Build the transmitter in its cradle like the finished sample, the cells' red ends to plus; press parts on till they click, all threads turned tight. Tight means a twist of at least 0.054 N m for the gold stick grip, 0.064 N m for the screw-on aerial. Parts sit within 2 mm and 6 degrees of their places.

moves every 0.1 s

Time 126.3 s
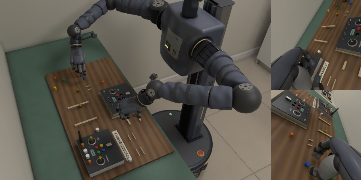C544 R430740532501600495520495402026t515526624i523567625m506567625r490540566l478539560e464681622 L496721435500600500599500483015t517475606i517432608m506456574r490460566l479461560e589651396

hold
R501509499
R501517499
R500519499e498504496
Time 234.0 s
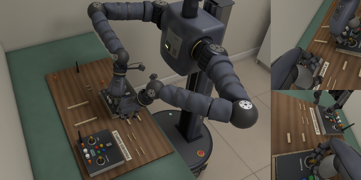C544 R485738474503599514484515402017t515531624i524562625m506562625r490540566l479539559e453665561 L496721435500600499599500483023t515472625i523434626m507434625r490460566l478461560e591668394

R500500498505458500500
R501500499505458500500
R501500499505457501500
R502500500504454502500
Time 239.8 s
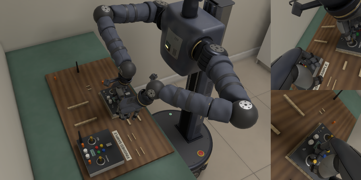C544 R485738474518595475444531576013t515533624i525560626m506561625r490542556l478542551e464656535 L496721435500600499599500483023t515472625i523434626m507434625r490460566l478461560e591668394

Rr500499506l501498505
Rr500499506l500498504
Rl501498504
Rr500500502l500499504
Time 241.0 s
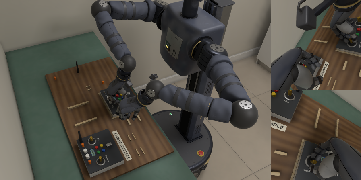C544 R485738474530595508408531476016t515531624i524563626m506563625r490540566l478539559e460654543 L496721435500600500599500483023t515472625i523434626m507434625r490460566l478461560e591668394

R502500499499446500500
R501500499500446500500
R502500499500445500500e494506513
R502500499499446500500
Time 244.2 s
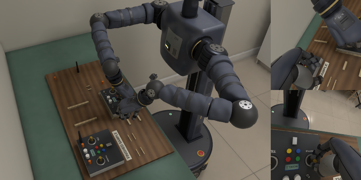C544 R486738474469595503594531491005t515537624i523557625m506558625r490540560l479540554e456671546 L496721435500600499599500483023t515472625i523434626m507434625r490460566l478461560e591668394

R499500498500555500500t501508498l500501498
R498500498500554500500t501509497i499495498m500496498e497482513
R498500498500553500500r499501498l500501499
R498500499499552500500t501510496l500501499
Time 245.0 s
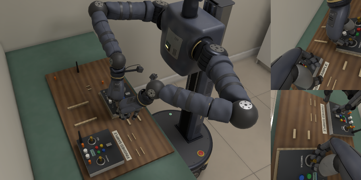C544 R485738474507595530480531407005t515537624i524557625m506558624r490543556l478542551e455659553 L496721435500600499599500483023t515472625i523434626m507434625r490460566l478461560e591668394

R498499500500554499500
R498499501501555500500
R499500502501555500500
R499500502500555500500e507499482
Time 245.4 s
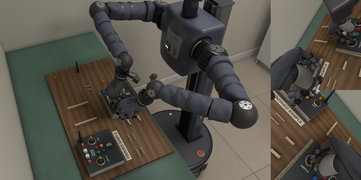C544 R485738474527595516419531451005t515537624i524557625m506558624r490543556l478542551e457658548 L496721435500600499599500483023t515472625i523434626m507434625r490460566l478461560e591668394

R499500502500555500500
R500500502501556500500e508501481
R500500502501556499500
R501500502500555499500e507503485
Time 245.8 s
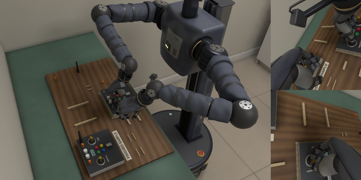C544 R485738474530595491409531527005t515537624i524557625m506558624r490543556l478542551e461659540 L496721435500600499599500483023t515472625i523434626m507434625r490460566l478461560e591668394

R502500503500555500500
R502500502501547500500e510489486
R501500501500526499500
hold
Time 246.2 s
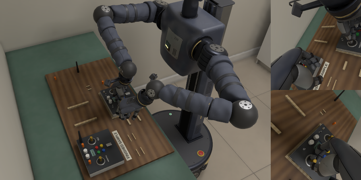C544 R485738474518595475443531576005t514538624i524557625m506558624r490543556l478542551e464656535 L496721435500600499599500483023t515472625i523434626m507434625r490460566l478461560e591668394

Rt502508497i499496499
Rt502506498i499497499m500497499
Rt501504499i500498500m500498500
Rt500501500i500499500m500499500
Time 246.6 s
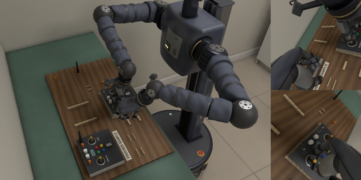C544 R485738474518595475443531576005t515537624i524557625m506558625r490543556l478542551e464656535 L496721435500600499599500483023t515472625i523434626m507434625r490460566l478461560e591668394

Rt500499500i500501500m500501500
R500500500t500498500i500503500m500503500
Rt500497500i500504500m500505500
Rt500497500
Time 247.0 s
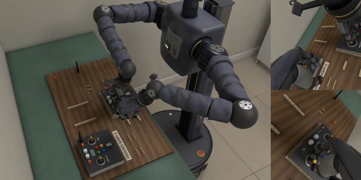C544 R485738474518595475443531576010t514535624i524560625m506561625r490543556l478542551e464656535 L496721435500600499599500483023t515472625i523434626m507434625r490460566l478461560e591668394

Rt500497500m500501500r500499501l500500501
Ri500501500r500498504l501498503
Rt501498500i500501500m500500501r500499503l501497504
Rr500498506l501497504
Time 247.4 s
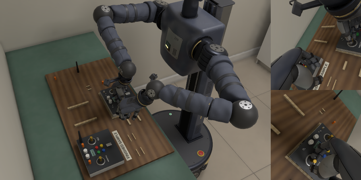C544 R485738474518595475443531576015t514532624i524562625m506562625r490542559l479540554e464656535 L496721435500600499599500483023t515472625i523434626m507434625r490460566l478461560e591668394

R500500500500491500500i500501500m500501500r500499504l500499505
R499500499500470500500r500500504e499493505
R498499498500453500500r500500503
R498499498500446500500l500500501
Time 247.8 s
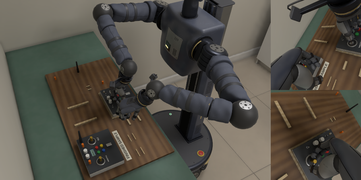C544 R485738474527595484418531548017t515531624i524562625m506563625r490541564l478539558e463654537 L496721435500600500599500483023t515472625i523434626m507434625r490460566l478461560e591668394

R499500498500445500500r500500502l500500501e494495514
R500500498500445501500r500500502
R501499498500446501500
R501500498500446500500e492501518
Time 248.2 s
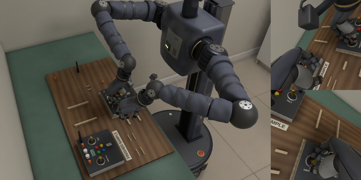C544 R485738474530595509409531472017t515531624i524563625m506563625r490541566l478539559e460653544 L496721435500600500599500483023t515472625i523434626m507434625r490460566l478461560e591668394

R501500498500445500500
R502500499500445500500e493504516
R502500499500446500500
R502500499500447500500
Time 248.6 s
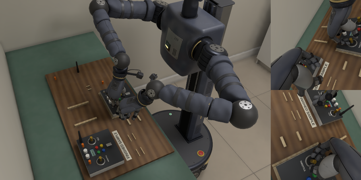C544 R485738474516595527450532419017t515531624i524563625m506563625r490541566l478539559e457655550 L496721435500600500599500483023t515472625i523434626m507434625r490460566l478461560e591668394

R502500500499447500500e495512508
R502500500499448500500
R502500501500450500500
R502500502500449500500
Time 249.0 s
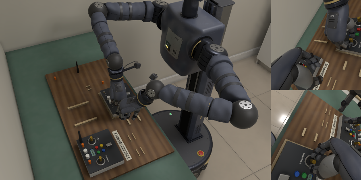C544 R486738474490595530530531410017t515531624i524563625m506563625r490541566l478539559e455662552 L496721435500600499599500483023t515472625i523434626m507434625r490460566l478461560e591668394

R502500501500448500500
R502500502500446500500e502515490
R502500502500445500500
R501499502500445500500
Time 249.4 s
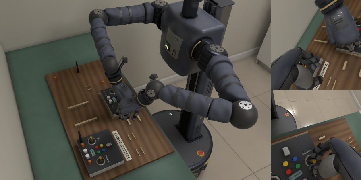C544 R486738474473595516581531451017t515531624i524563625m506563625r490541566l478539559e456669549 L496721435500600499599500483023t515472625i523434626m507434625r490460566l478461560e591668394

R500500503500445500500e506507484
R500500503500445500500
R499500502500445500500
R499501502500445500500e507501485
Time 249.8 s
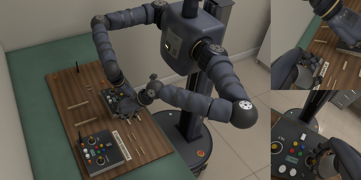C544 R486738474471595489588531536017t515531624i524563625m506563625r490541566l478539559e459673542 L496721435500600499599500483023t515472625i523434626m507434625r490460566l478461560e591668394

R499500502500445501500t500503500i500496500m500497500
R498500502500445501500t500505500i500495500m500496500e506493489
R498500501500448500500i500495500m500496500
R499499500500466500500t500505500i500494500m500496500
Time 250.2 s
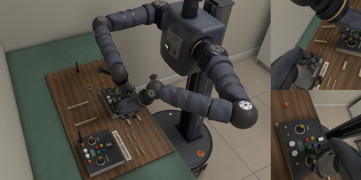C544 R486738474488595471534531589009t515535624i524558626m506560625r490541566l478539559e461671537 L496721435500600500599500483023t515472625i523434626m507434625r490460566l478461560e591668394

R500500500500487500500t500504500i500494500m500496500
Rt500499500i499499500m500495500
R500500500500503500500t500504499i499498499m500499499r500500499
R501500499500521500500t500509497i499497498m500498498r500500497l501501498
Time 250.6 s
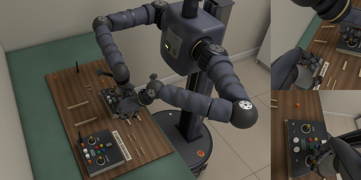C544 R486738474492595470525531592007t515535625i524556626m506557626r490541566l478539559e461671536 L496721435500600499599500483023t515472625i523434626m507434625r490460566l478461560e591668394

R501501499500542500500e497502506
R502500499500553500500t501509497i499496498m500496498r500500497l501501497
R502500498500555500500r500500497
R501500498500555500500l500500498e493501515
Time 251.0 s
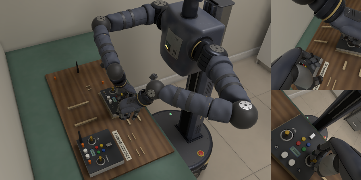C544 R486738474474595483579531553005t515537624i524555625m506558625r490541563l479540556e459673540 L496721435500600499599500483023t515472625i523434626m507434625r490460566l478461560e591668394

R500500498499555500500i499496499r500500497l500500498
R500500497499555500500e492496519
R500500497500555500500t501510497i499495499m500494498r500500497l500501498
R499500498500555500500l500501498e494490517
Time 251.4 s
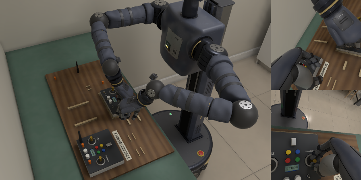C544 R486738474469595505594531487005t515537624i524556625m506558625r490541560l479540555e456671547 L496721435500600499599500483023t515472625i523434626m507434625r490460566l478461560e591668394

R498500498500555500500t502511497i498494498r500501497l500501498
R498500498500554500500l500501498e497482513
R498500499499552500500m499493497
R498500499500551500500m499494497r499501499l500501499e501478505
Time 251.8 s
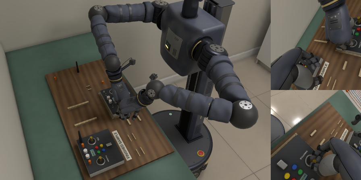C544 R485738474484595527547531417004t515537624i524555626m506558625r491542557l478542552e455664552 L496721435500600500599500483023t515472625i523434626m507434625r490460566l478461560e591668394

R498500499500551500500
R498500500500551500500e501492501
R498500500500552500500
R498500501500553499500
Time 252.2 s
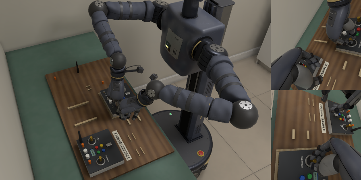C544 R485738474508595530476531408004t515537625i524555626m506557625r490542556l478542551e456659552 L496721435500600500599500483023t515472625i523434626m507434625r490460566l478461560e591668394

R498500501500554500500
R498500501500555500500
R499500502500556500500e507496483
R499500502500556499500
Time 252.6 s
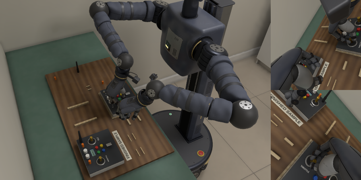C544 R485738474526595517422531446004t515537624i524555626m506557625r490542556l478542551e458657547 L496721435500600499599500483023t515472625i523434626m507434625r490460566l478461560e591668394

R500500502501555499500e508500481
R500500502501555500500
R501500502501555500500
R502500502500555500500t501512496m500495498r500501499e506505486
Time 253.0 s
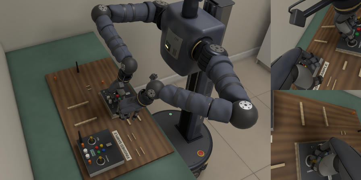C544 R485738474530595493407531522004t515537624i524555626m506557625r490542556l478542551e461659540 L496721435500600499599500483023t515472625i523434626m507434625r490460566l478461560e591668394

R502500502500555500500e508497486
R502500502500542500500e510487487
R501500500500520500500
hold
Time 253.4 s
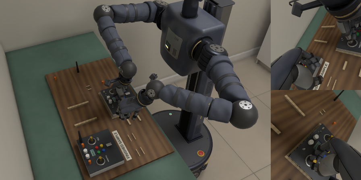C544 R485738474518595475443530576004t515537624i524555626m505558625r490543556l478542551e464656535 L496721435500600499599500483023t515472625i523434626m507434625r490460566l478461560e591668394

R500500500500501499500t501510496i499495498m500495498
Rt501508498i499496499m501496499
hold
Rt500505499i500497499m500498499
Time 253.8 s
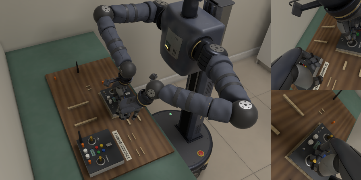C544 R485738474518595475444531577005t515537625i524556626m506558625r490543556l478542551e464656535 L496721435500600499599500483023t515472625i523434626m507434625r490460566l478461560e591668394

Rt500501499i500499499m499499499
Rt500499500i500501500m499501500
Rt500498500i499503500m500503500
Rt500497500i500504500m500504500
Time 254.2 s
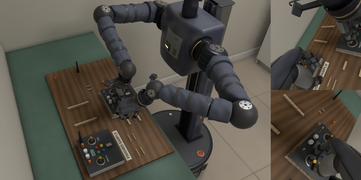C544 R485738474518595475444531577007t515535625i524557626m505559625r490543556l478542551e464656535 L496721435500600500599500483023t515472625i523434626m507434625r490460566l478461560e591668394

Rt500495500i500506500m500505500r500499501l500499501
Ri500505500m500504500r500499502l500500503
Rm501501500r500498506l500499504
Rr500499504l501498506
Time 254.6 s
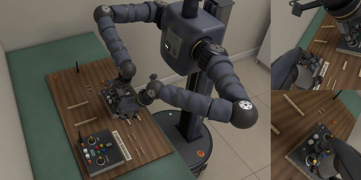C544 R485738474518595475444531577017t515531625i524563626m506564625r490542558l478542554e464656535 L496721435500600499599500483023t515472625i523434626m507434625r490460566l478461560e591668394

Rr500497504
Rr500498503l500499502
Rr500499503l500500502
R500500500499491500500
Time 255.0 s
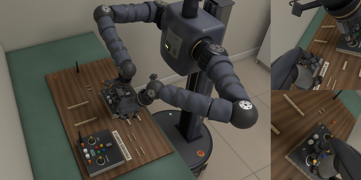C544 R485738474518595475444531577017t515531625i524563626m506563625r490539563l478540558e464656535 L496721435500600499599500483023t515472625i523434626m507434625r490460566l478461560e591668394

R499500499499470500500e498494506
R498500499500453500500r500501502l501499501
R498499499500446500500
R499499498500445500500e493495516
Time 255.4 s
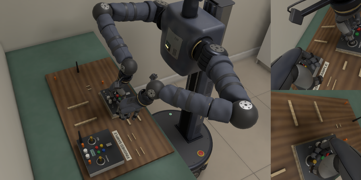C544 R485738474530595490410532530017t515531625i524563626m506563625r490540565l479539560e462654539 L496721435500600500599500483023t515472625i523434626m507434625r490460566l478461560e591668394

R500500498500445500500
R501500498500445500500e493497517
R501500498500445500500
R501500498499446501500
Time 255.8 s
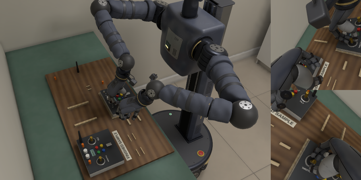C544 R485738474528595516417532454017t515531625i524563626m506563625r490540566l479539560e459653546 L496721435500600500599500483023t515472625i523434626m507434625r490460566l478461560e591668394

R502500498499446500500e493505516
R502500499500445500500
R502499499500446500500
R502500500500448500500e495511508
